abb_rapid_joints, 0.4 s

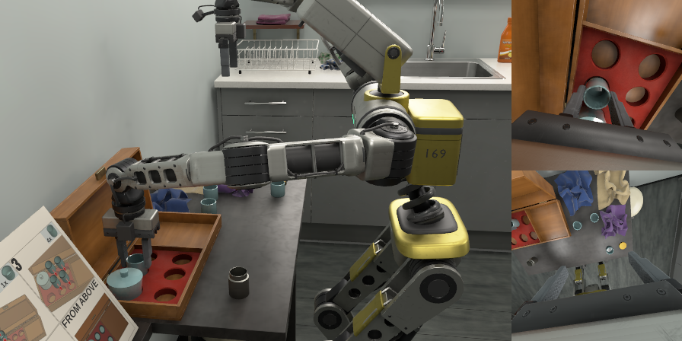R joints 148 22 -127 73 -38 100 -142, 439 -157 1181, 0 0 -100, 0 -100 0, 110. L joints 95 29 -113 52 106 -76 -69, 589 269 832, 0 0 -100, -100 0 0, 42. Torso joints 336. Base. Camera 178 1212 1452, 13 -91 -38, -99 -13 -3
T_ROB_R: MoveAbsJ [148.4,21.8,-126.9,72.8,-38.2,100.1,-142.5], vmax, fine, tool0;
T_ROB_R: g_MoveTo 110.0;
T_ROB_L: MoveAbsJ [94.7,28.8,-113.2,52.3,106.1,-76.3,-69.2], vmax, fine, tool0;
T_ROB_L: g_MoveTo 42.2;
Set_torso [335.5];
Set_base [0.0,0.0,0.0];

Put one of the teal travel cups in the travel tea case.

T_ROB_L: MoveAbsJ [93.6,28.6,-113.0,51.9,105.8,-75.5,-69.3], vmax, fine, tool0;
T_ROB_L: g_MoveTo 37.5;
Set_base [-0.2,0.0,0.0];
